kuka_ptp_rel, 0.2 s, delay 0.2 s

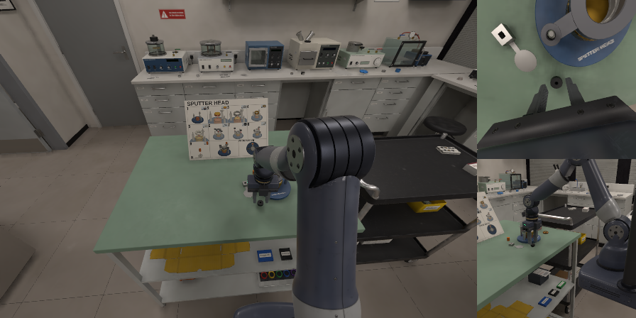R joints -11 37 89 -1 54 9, 500 88 35, 0 -1 -100, 4 -100 1, 38. Torso joints 474. Base. Head 3 40. Camera 26 157 649, 76 3 -65, 4 -100 0

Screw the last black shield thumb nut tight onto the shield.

PTP_REL {A1 -0.06, A2 0.92, A3 0.15, A4 0.00, A5 -1.06, A6 0.06}
